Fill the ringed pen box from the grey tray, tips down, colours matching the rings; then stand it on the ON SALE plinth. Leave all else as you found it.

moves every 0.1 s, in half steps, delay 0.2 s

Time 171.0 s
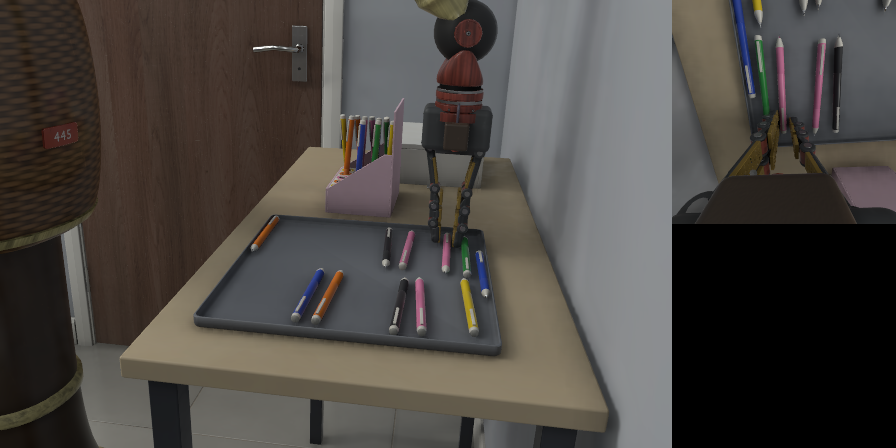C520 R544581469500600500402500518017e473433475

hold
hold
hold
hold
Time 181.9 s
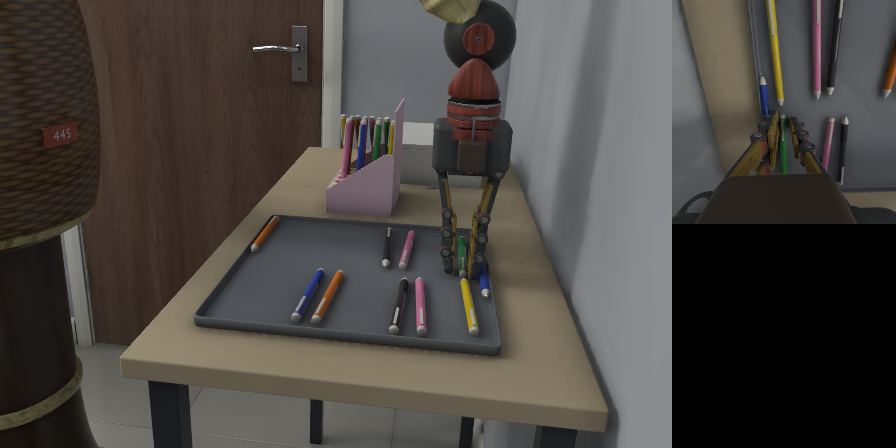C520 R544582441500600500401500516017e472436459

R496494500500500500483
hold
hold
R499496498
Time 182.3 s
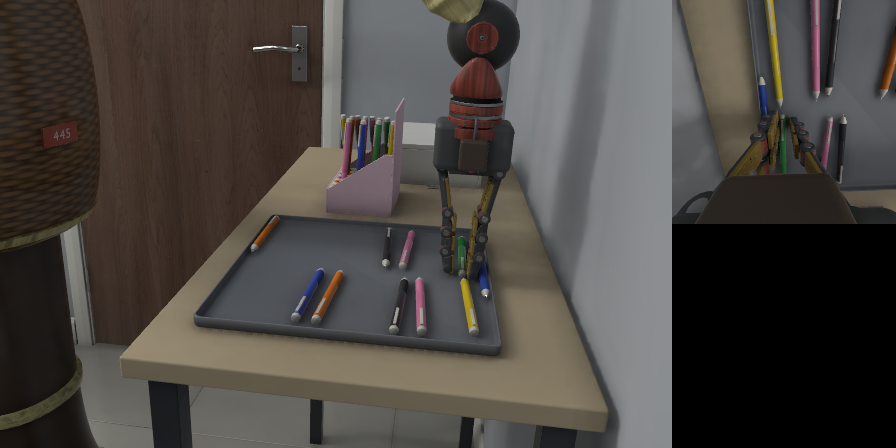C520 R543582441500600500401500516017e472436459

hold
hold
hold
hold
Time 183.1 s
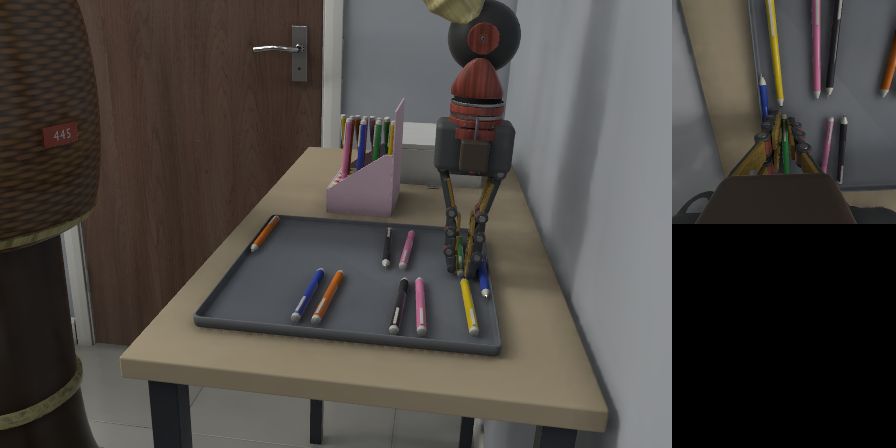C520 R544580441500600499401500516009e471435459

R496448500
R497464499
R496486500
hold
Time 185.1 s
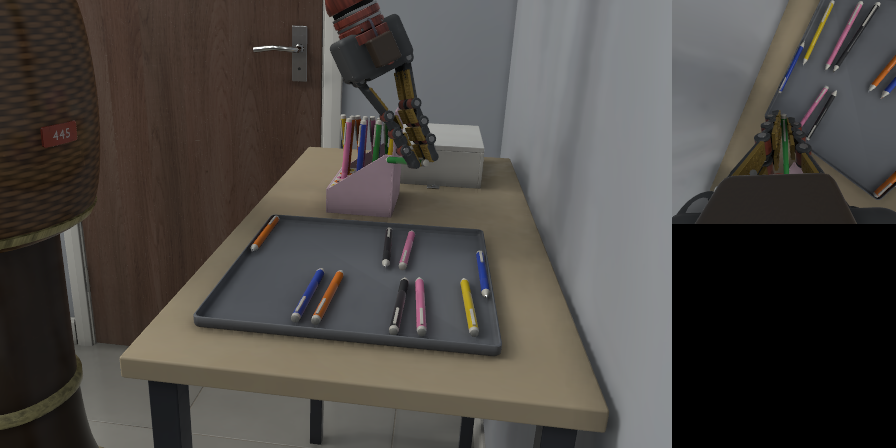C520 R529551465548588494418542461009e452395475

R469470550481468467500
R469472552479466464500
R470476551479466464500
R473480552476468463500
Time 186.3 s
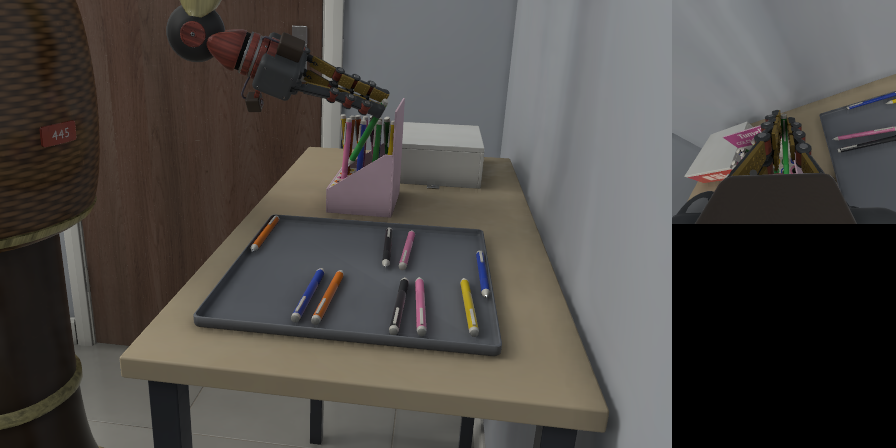C520 R515540496595529509498537407009e453416490

R495498534472484454500
R499502532472486458500
R507504530474490468500
R513506525484494481500
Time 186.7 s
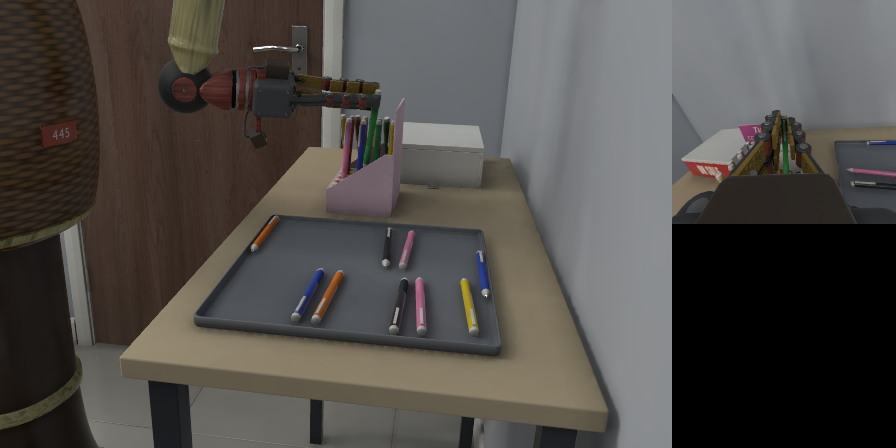C520 R514540504598500517517514402009e456436492

R515504517491496491500
R509502509
hold
hold
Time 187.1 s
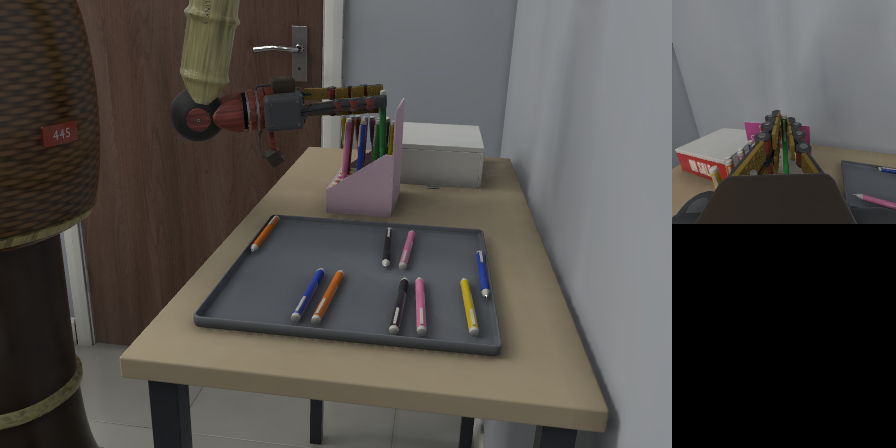C520 R517542508598493521521503402009e457442494

hold
Re430502491
Re430502491
Re430502491
Re430502491
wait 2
R502504499
R506512499
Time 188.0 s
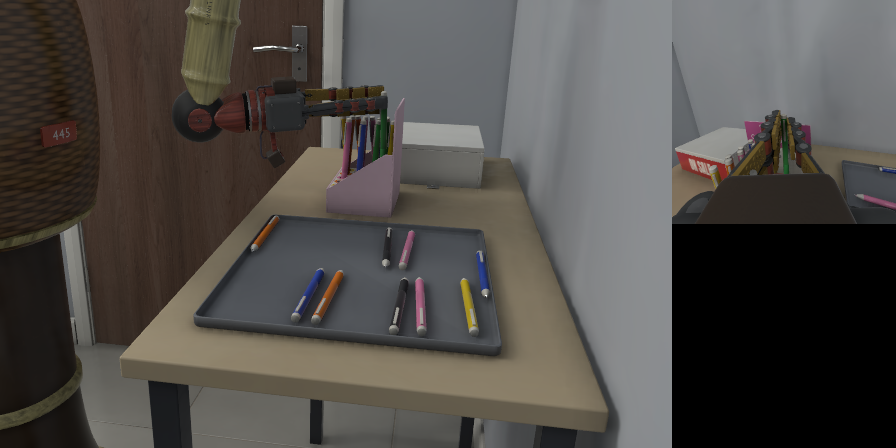C520 R517542508598493521521504402009e457442494

R505520497
R502526499
R498532501499500503500
R499536503497500504500
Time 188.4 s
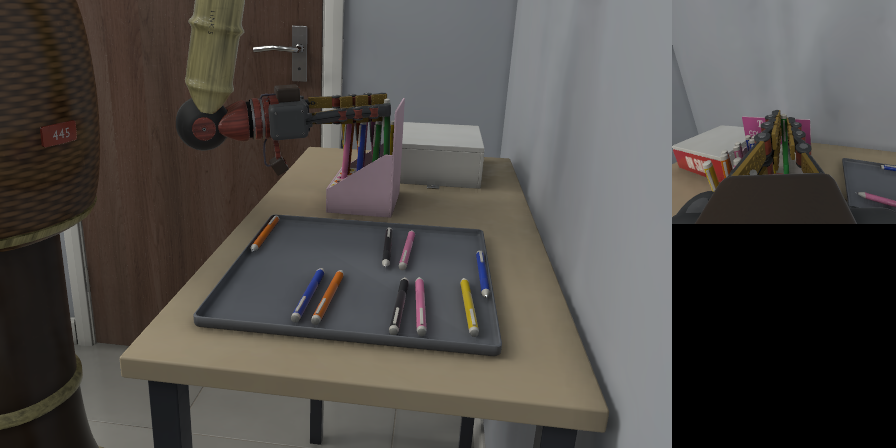C520 R519546508598493521521504402009e458447494

R505532504495500507500
R508526507493500513500
R506510503494500510500
R500500500
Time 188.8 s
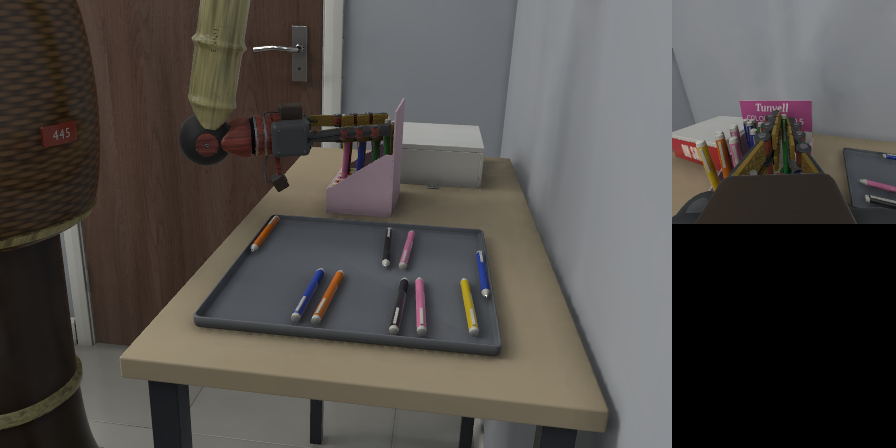C520 R520554509598499521521502402009e458451495

hold
hold
R497496499500500500510
R497496499500500500505
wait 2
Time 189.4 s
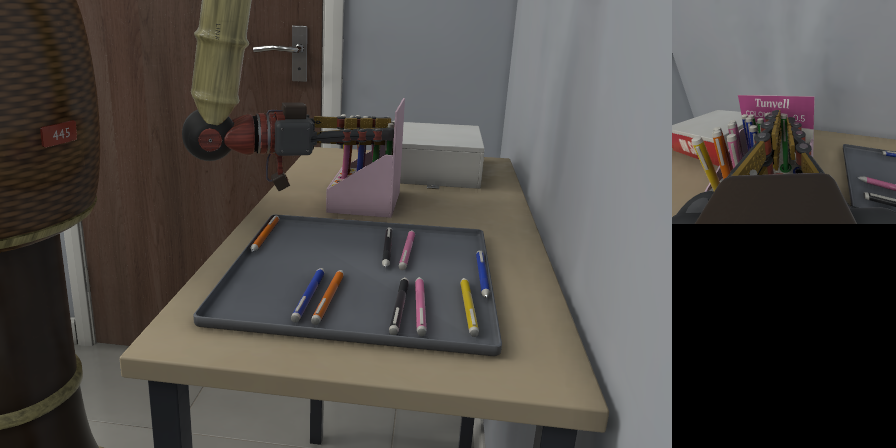C520 R521555509598501521521501402009e458450495

hold
hold
R491498496
R478500489500502500500
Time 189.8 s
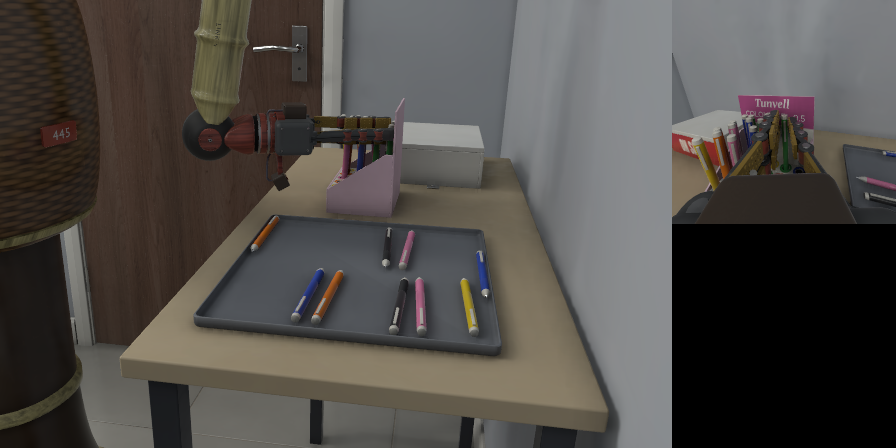C520 R521554509598501521521501402014e458450495

R466500473509506509500
R462500457520510521500
R463498447526516532500
R468500442526518541500
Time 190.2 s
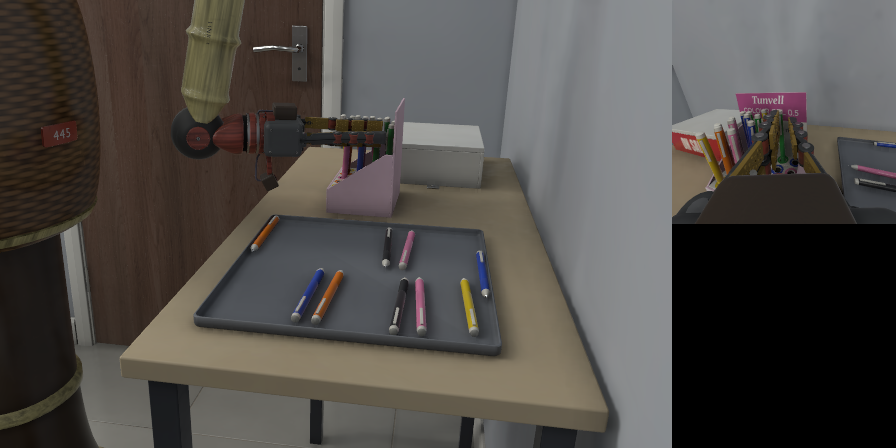C520 R515555504598507517517509402014e457447493

R473500440525522543500
R474500437525524543500
R475502434526526541500
R478504431525530539500
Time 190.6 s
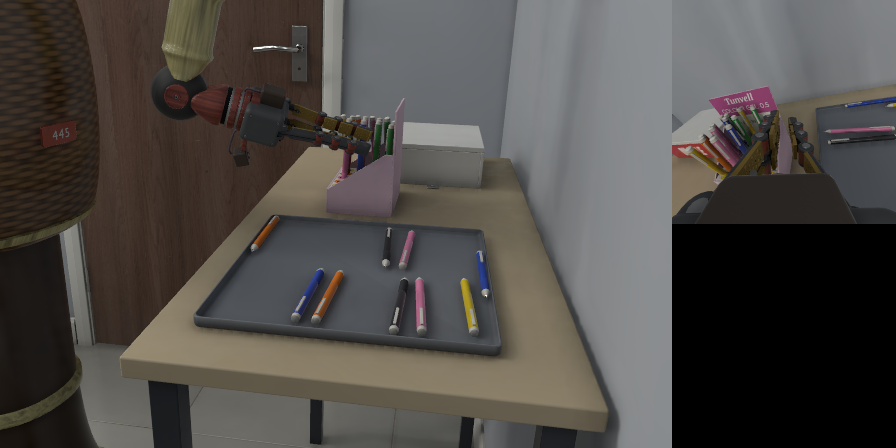C520 R509556491594534507496529404014e455429487

R480504427525532539500
R479504425524534537500
R478504423523536535500
R480506422523536535500
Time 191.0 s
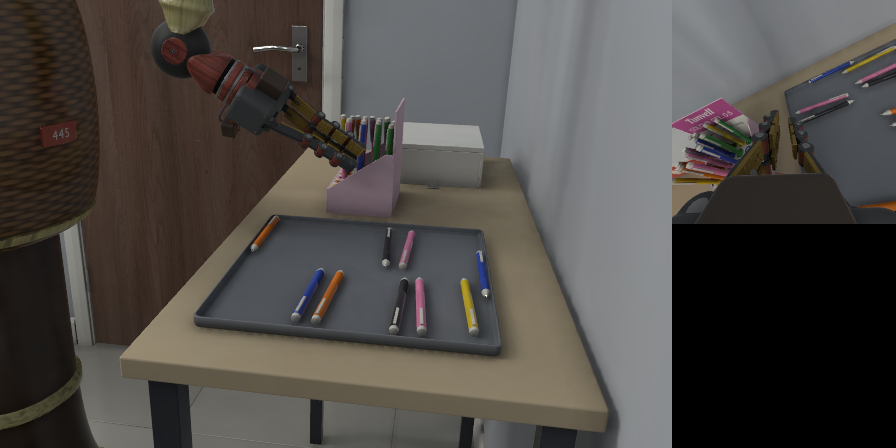C520 R505558476581558496466541415014e452413479

R482506422522538534500
R484506421521538532500
R484508421521538532503
R484508418521540532500
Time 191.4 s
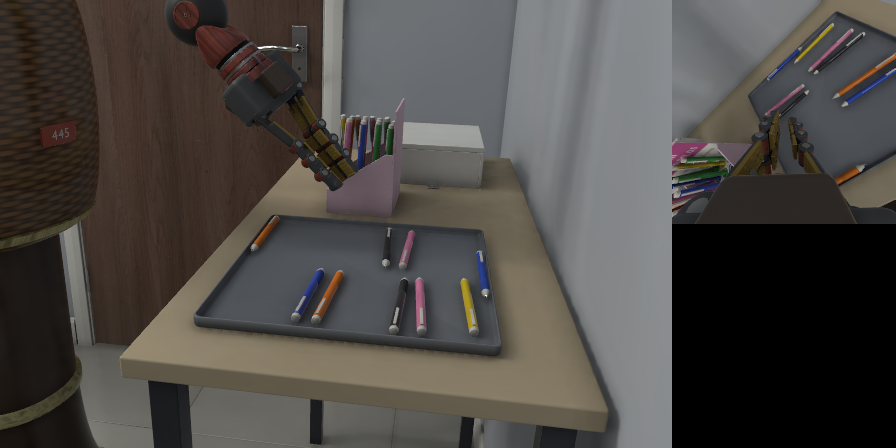C520 R501560460563577488436542436014e449403470

R484510418521540532500
R485512420520540530500
R485514420520542530500
R485514420520542530500
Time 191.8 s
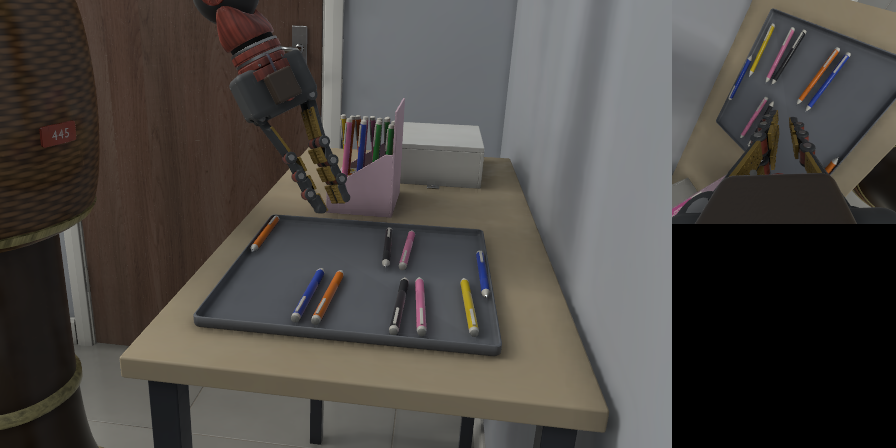C520 R498563443540591487413533464017e447399459

R488514421520540530500
R487516419517540529500
R485518415517540527500
R483522414514538527500
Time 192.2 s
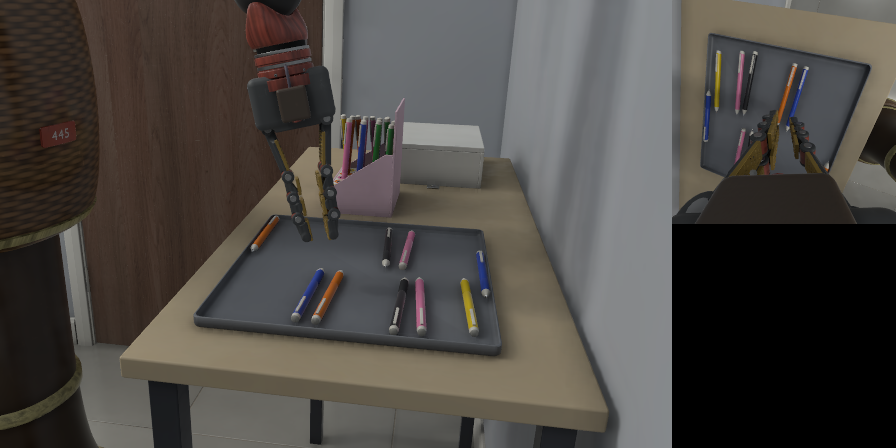C520 R496567426516599493401516496017e448402448

R485518427510530520500
R489514447506518511500
R492508471502508504500
R494502489498504501500
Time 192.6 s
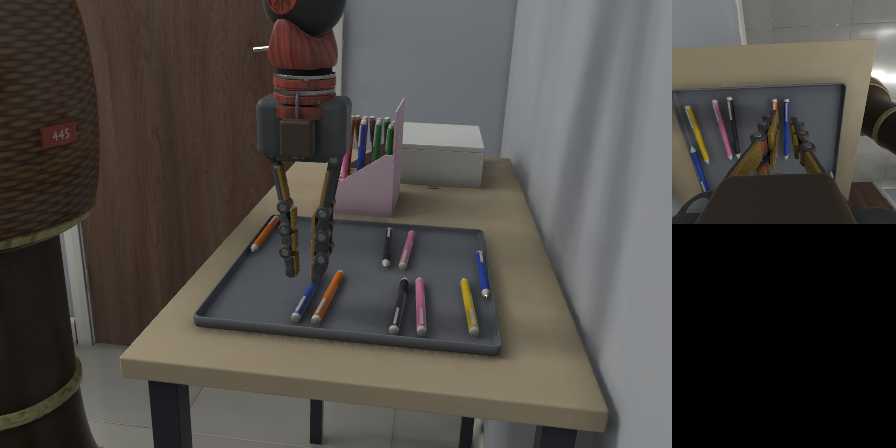C520 R493572411500600500402500518017e450410436

R499498498
hold
hold
Re510502493
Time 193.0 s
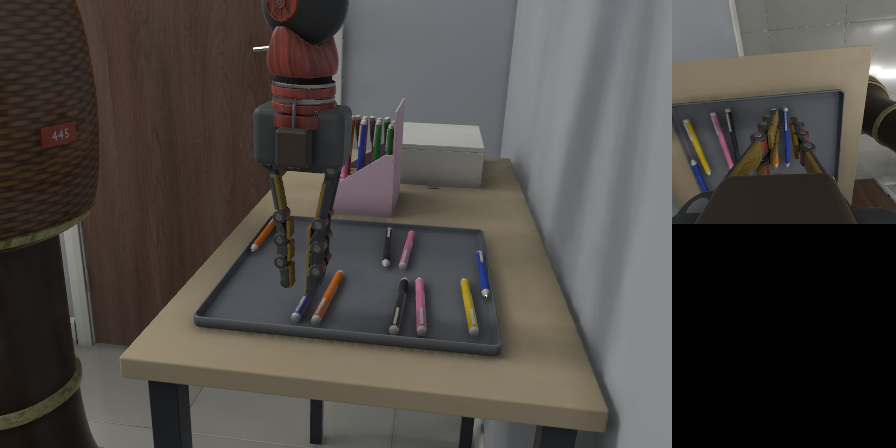C520 R493573409500600500402500520017e450411435

hold
hold
hold
hold
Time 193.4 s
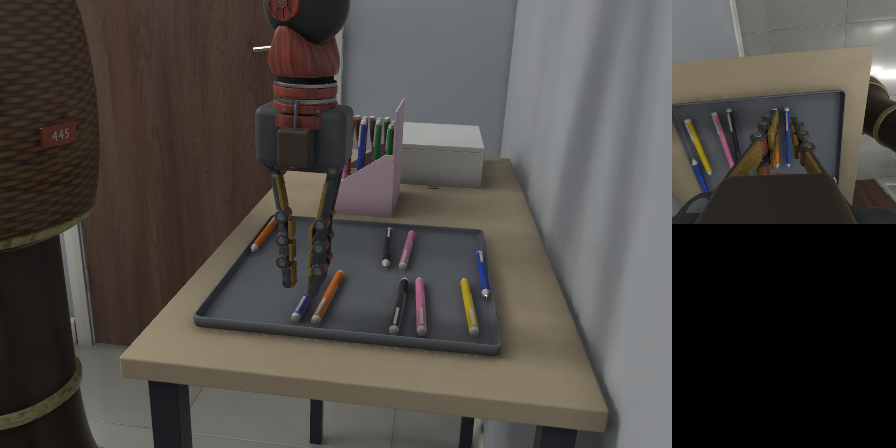C520 R493573409500600500402500520017e450411435

hold
R496498502
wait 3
R492512502
R486528503
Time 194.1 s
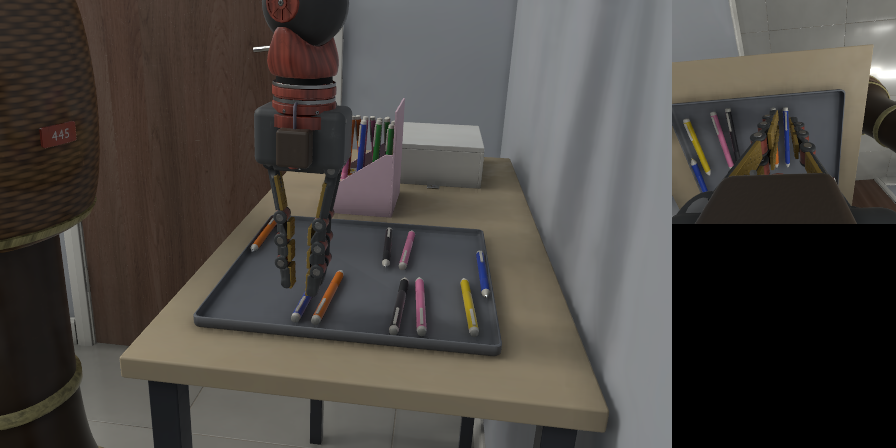C520 R493573409500600500402500520017e450411435

R488534502
R496528500501500497500
R497516499
R496506500
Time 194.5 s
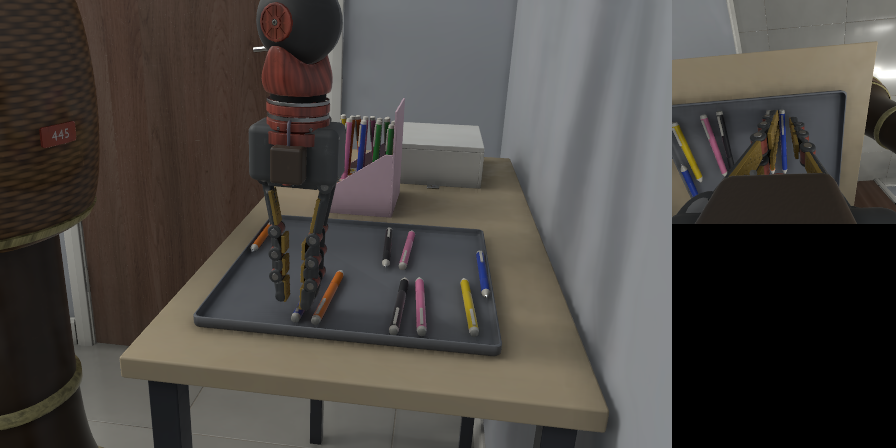C520 R492579410500600500402500520017e451416434

R494496501
R490496503
hold
R500498500
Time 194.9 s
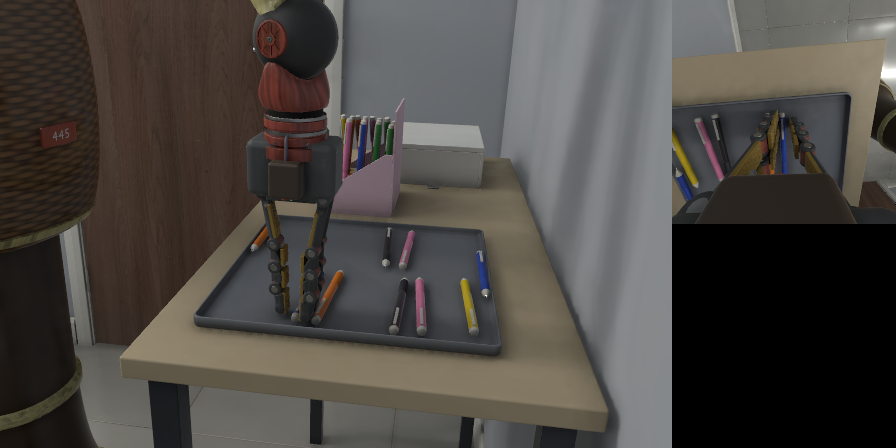C520 R491581410501600500402501520017e451416433

R500502500
R500504500
hold
hold
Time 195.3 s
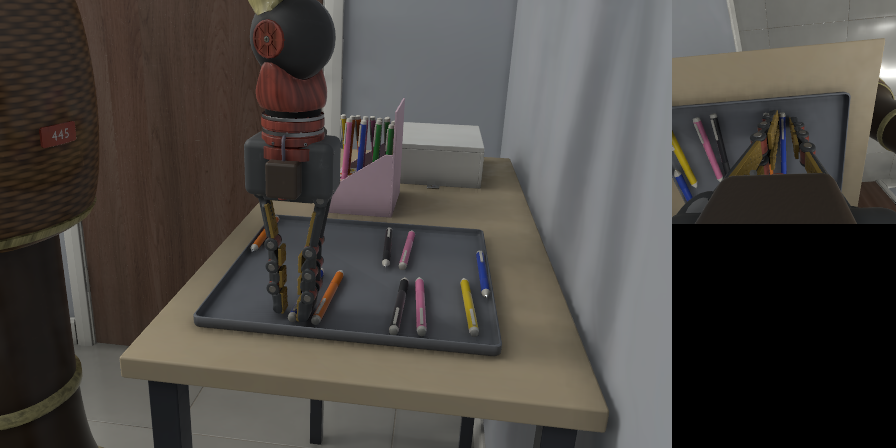C520 R490581410501600500402500520017e452417433

R498496501500500500483
hold
hold
hold
hold
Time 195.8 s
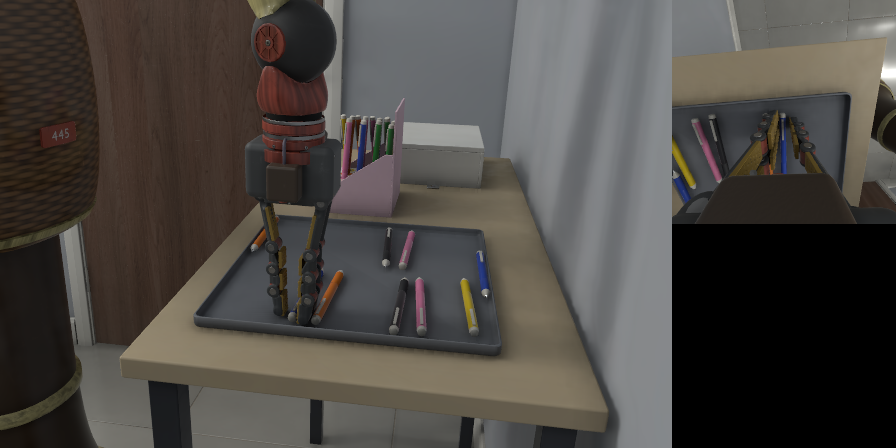C520 R491581410500600500402500520017e452417433

hold
hold
hold
R497494499
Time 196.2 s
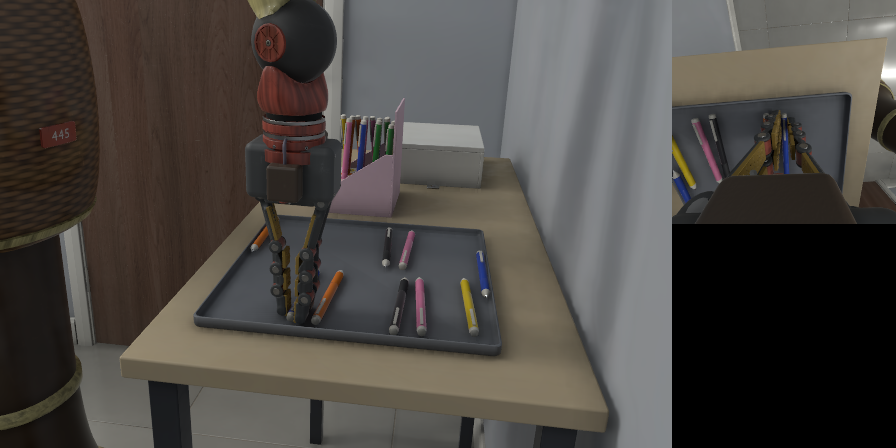C520 R491582410500600500402500520009e452417433

R497482499
R498466501
R498452501
R496448502
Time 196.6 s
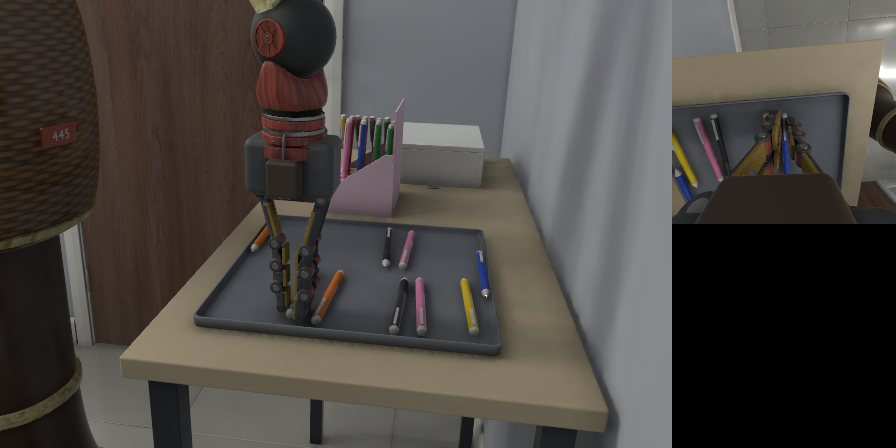C520 R491578410501600500402501520009e451414434

R498464501
hold
hold
hold
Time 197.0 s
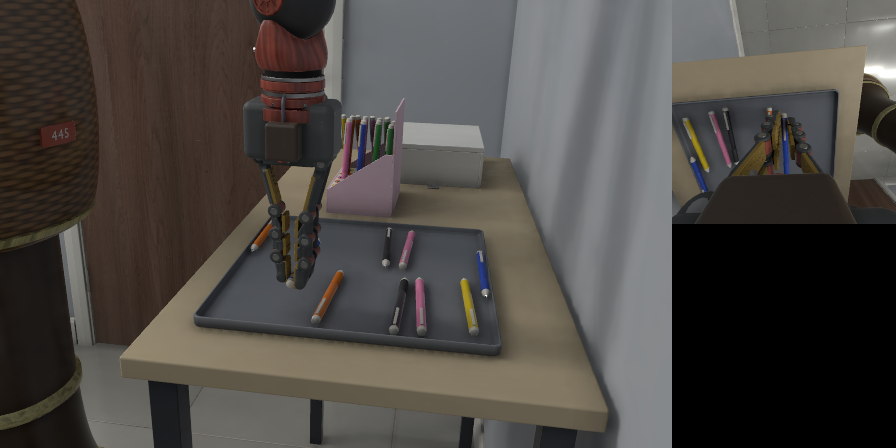C520 R491571410501600500402501520009e449409435

R497488513499496498500
R497478529496492497500
R498464553493482490500
R500456570489474483500
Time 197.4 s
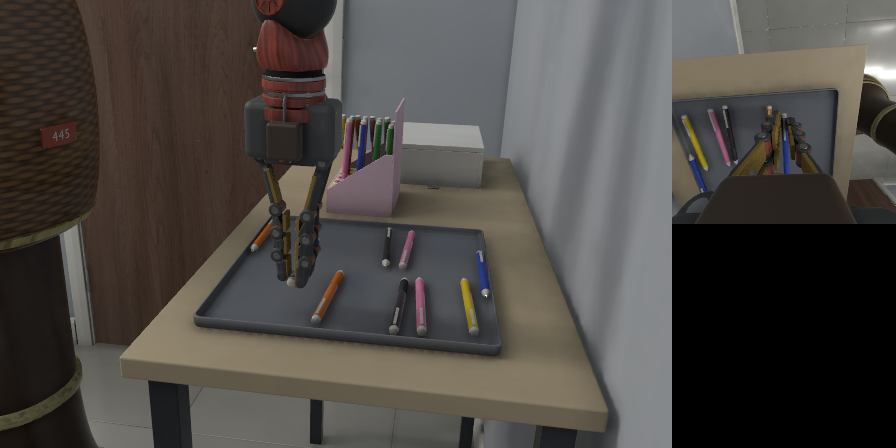C520 R491570412501600499402502517009e448407437

R498460566488474481500
R497470556490476480500
R500474547490476480500
R501472554486470478500
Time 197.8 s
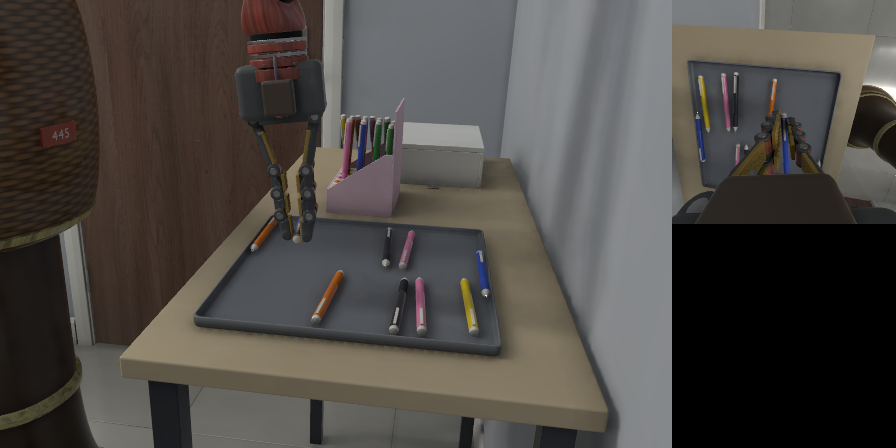C520 R491562426515598492401515498009e445397448

R500466565483466475500
R498464578481464472500
R498462580480462470500
R500466579480460470500
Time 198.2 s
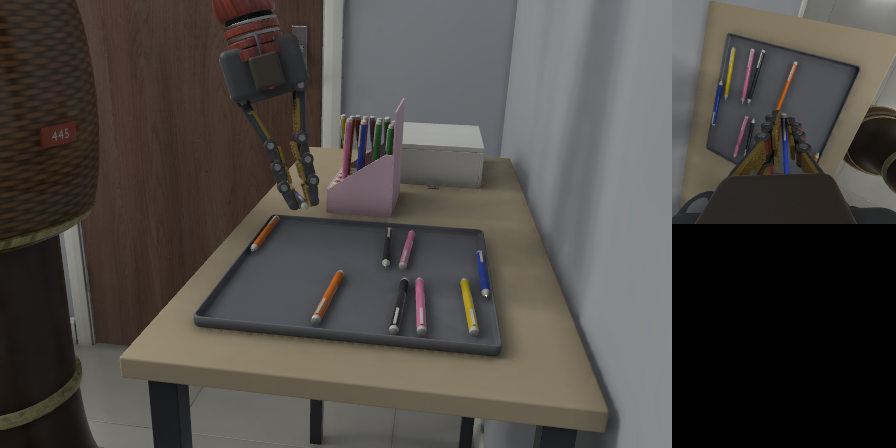C520 R491556439535592486409531472009e442391458

R503468575482460469500
R505468574482462469500
R505468574479464468500
R504470572479464468500
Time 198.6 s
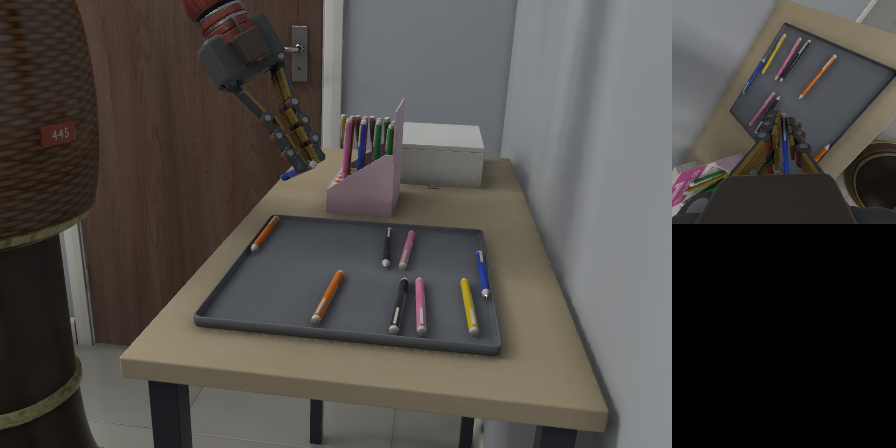C520 R492549456559580485429542443009e440390468

R506472571479462468500
R509474570478462466500
R513474568479464464500
R514476567479466464500
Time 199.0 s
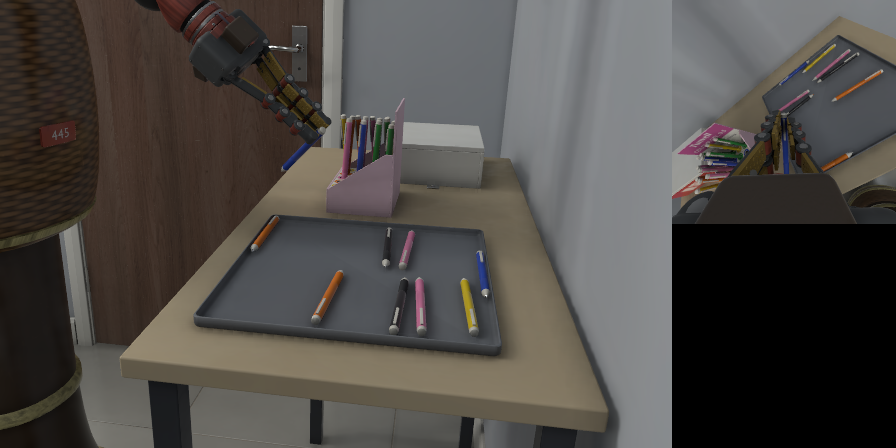C520 R493543471578562491457543420009e442396477

R515476564479466464500
R516478561479468459500
R520478560478470457500
R522480556478474457500
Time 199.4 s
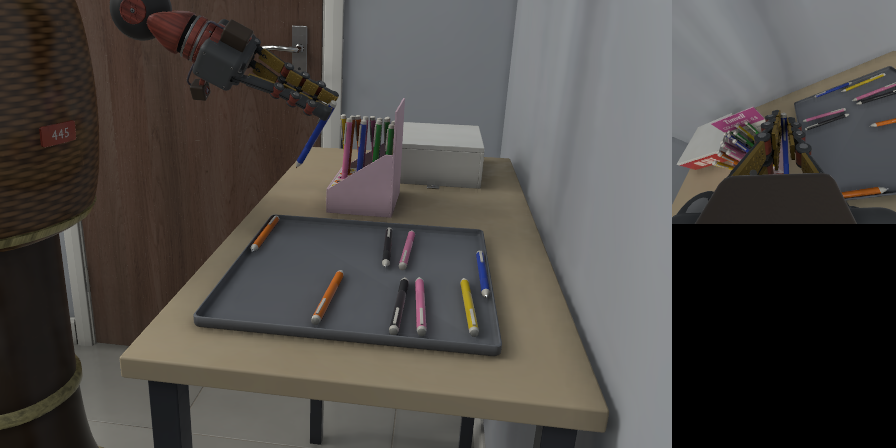C520 R497538485592538503489535407009e445408482

R528482553479476455500
R531486547478480453500
R537490542477482456500
R551502532480486465500
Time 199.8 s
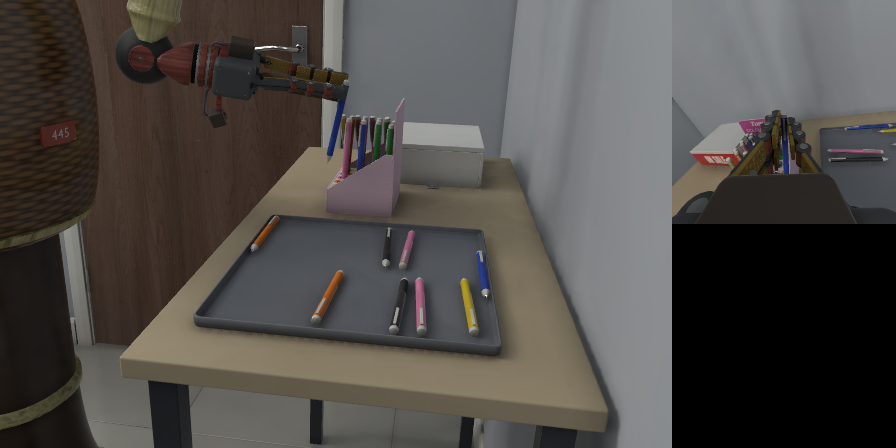C520 R503534496598509515513518403009e449426486

R561520522484490479500
R550530510491496491500
R528532501
R508522498
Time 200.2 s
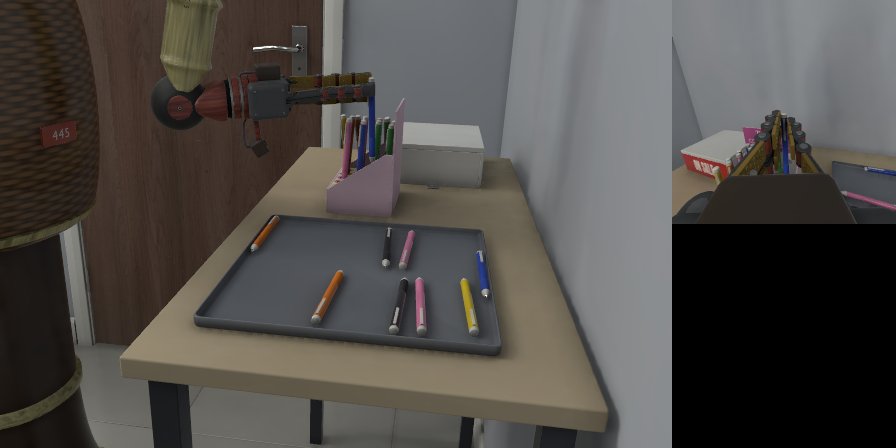C520 R514538502597493522522503403009e453439487

R501508497
Re485504497
Re484504499
hold
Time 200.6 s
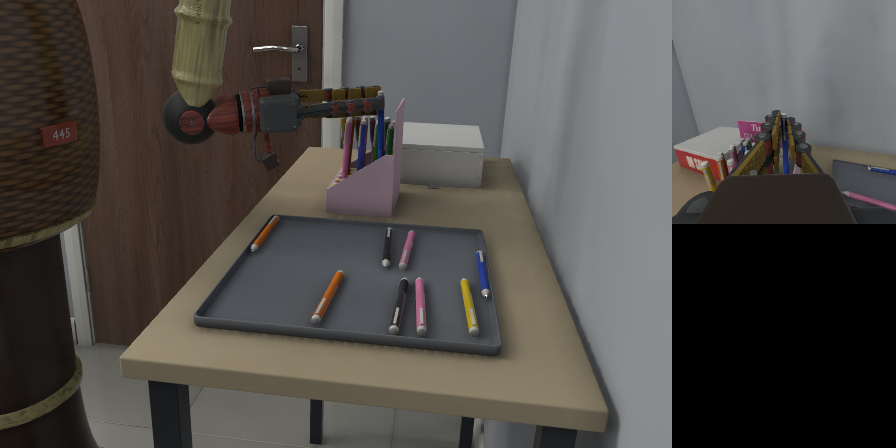C520 R516541502597493522522503403009e453442486

hold
hold
hold
hold
R496496497
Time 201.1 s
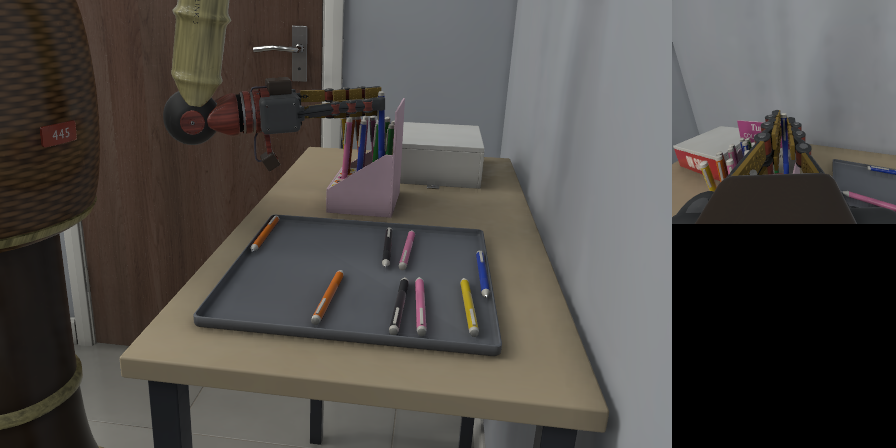C520 R516541501597494522522503403009e452442486

hold
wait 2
R502508499
R508518498
R506524499
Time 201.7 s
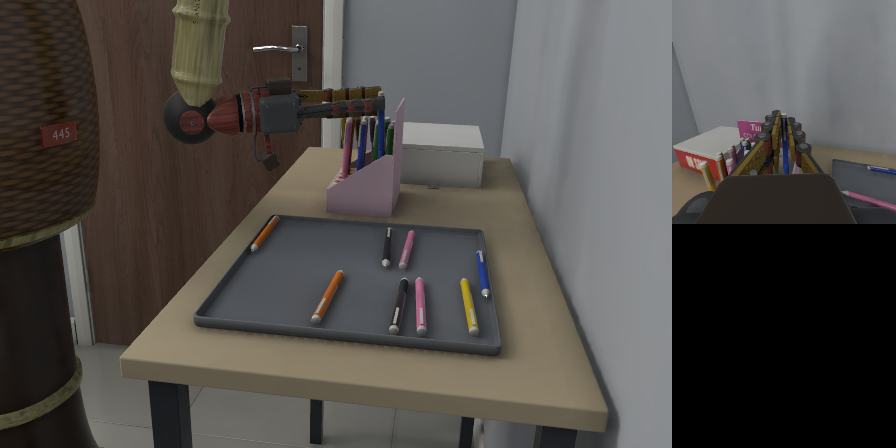C520 R516541501597494522522503403009e452442486

R502528499
R500532500498500501500
R501536502497500504500
R505532504496500509500
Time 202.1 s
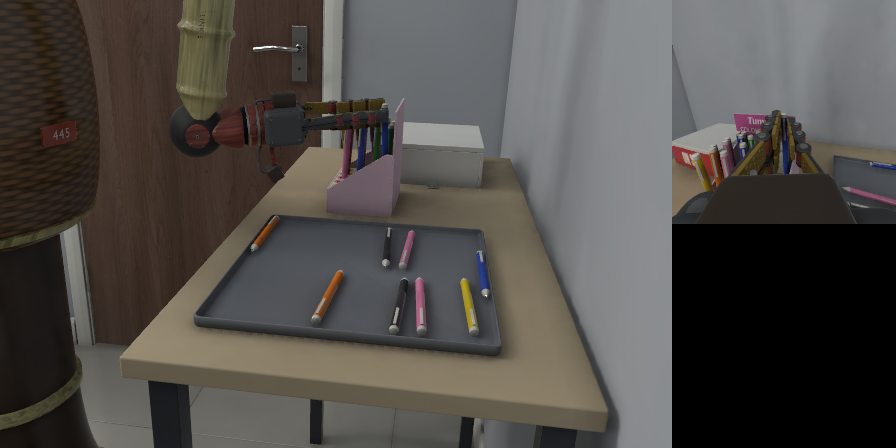C520 R518548501597493522522503403009e453449486

R508526507493500513500
R505512504494500510500
hold
hold
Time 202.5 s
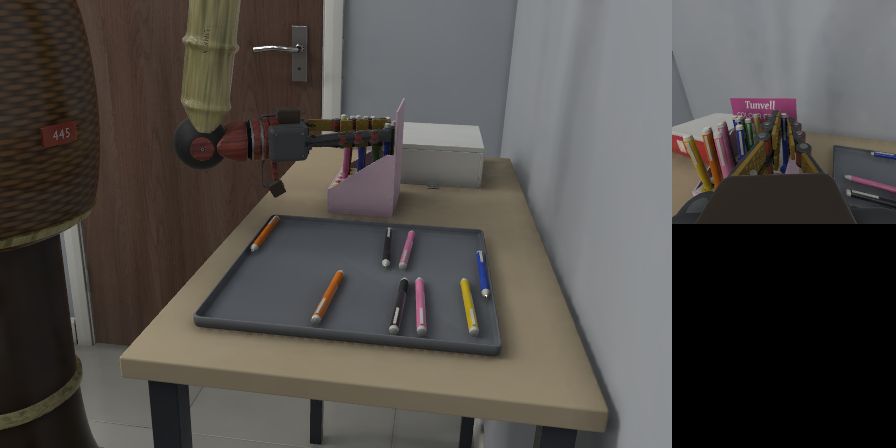C520 R520555502598500522522501402009e454450487

R496496500500500500510
R497496499500500500505
hold
R497496499
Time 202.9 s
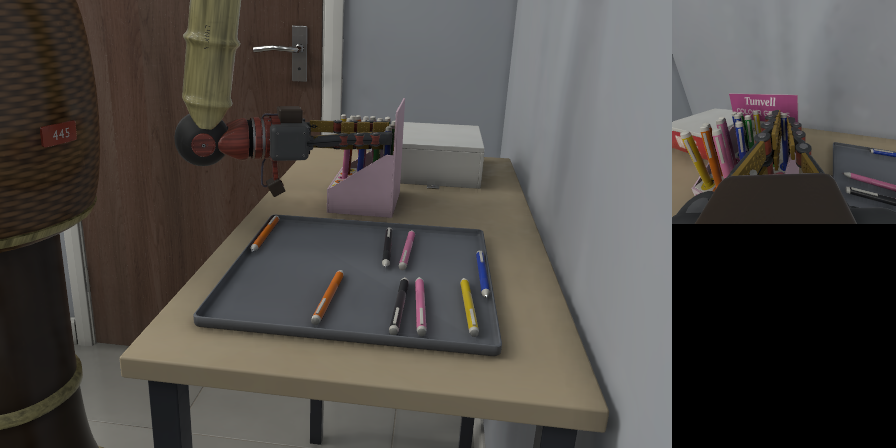C520 R519555503598501522522500402009e454450488

hold
hold
R495496498
R484496495
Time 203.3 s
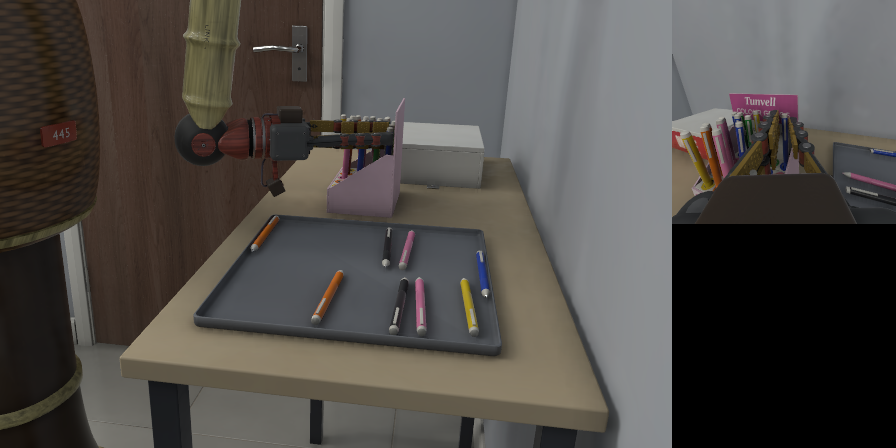C520 R519555503598501522522500402014e454450487

R469496489503502501500
R460498476513506511500
R460498467524512521500
R474496464529516530500
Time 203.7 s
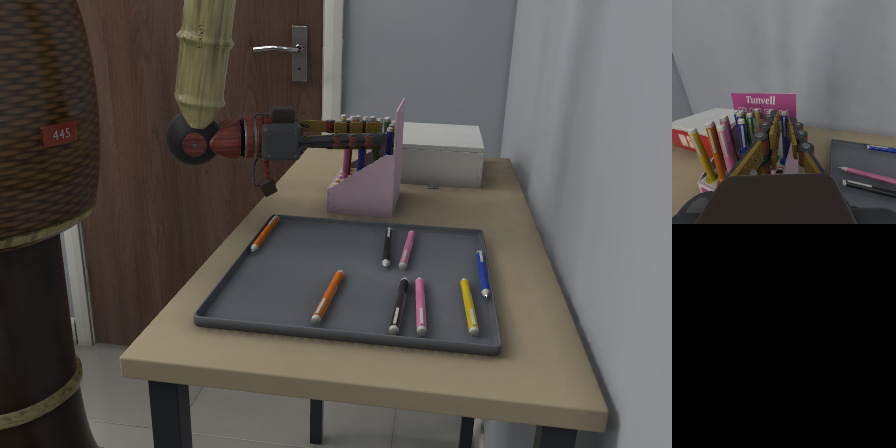C520 R514555500598504520520505402014e453448486

R489496465529516539500
R502496465528518542500
R506498463528522542500
R510498463528524542500
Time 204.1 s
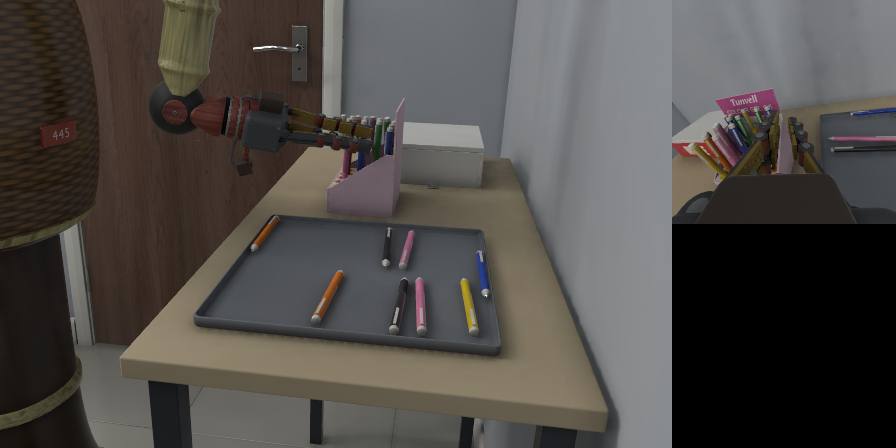C520 R511555493596526512504529404014e452433484

R514498461527526540500
R520500460526528538500
R524502459526530538500
R526500459526532536500
